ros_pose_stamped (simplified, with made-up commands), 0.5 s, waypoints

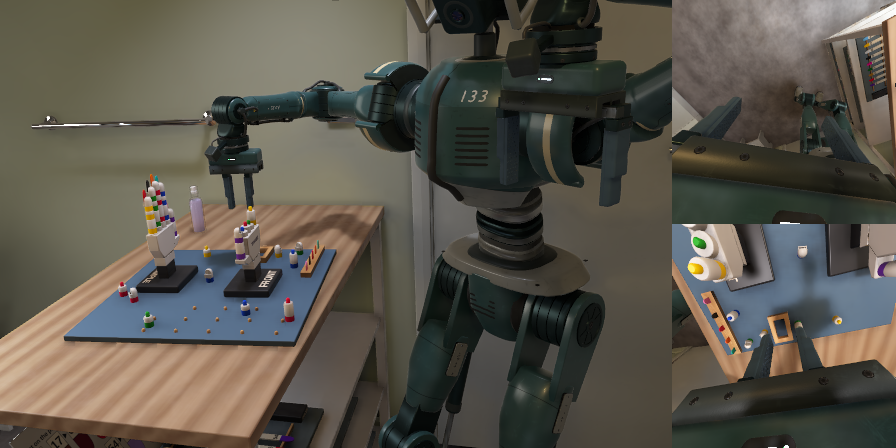R 297 -478 161, 1 1 -100, 71 -71 0, 32. L 352 386 373, 0 0 -100, 0 -100 0, 110. Base. Camera 891 771 552, -53 -78 -32, -81 58 -7
right_pose: {position: {x: 0.2972, y: -0.4778, z: 0.1607}, orientation: {x: -0.924, y: -0.383, z: -0.004, w: 0.003}}
right_gripper: {position: 0.0322}
left_pose: {position: {x: 0.3522, y: 0.3859, z: 0.3727}, orientation: {x: 1.000, y: 0.001, z: 0.000, w: 0.000}}
left_gripper: {position: 0.1100}
base: {forward: 0.0000, left: 0.0000, turn_left: 0.000}

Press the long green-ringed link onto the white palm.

right_pose: {position: {x: 0.2842, y: -0.5264, z: 0.0804}, orientation: {x: -0.925, y: -0.379, z: -0.002, w: -0.002}}
left_pose: {position: {x: 0.3523, y: 0.3858, z: 0.3729}, orientation: {x: 1.000, y: 0.001, z: 0.000, w: 0.000}}
base: {forward: -0.0001, left: 0.0001, turn_left: 0.000}
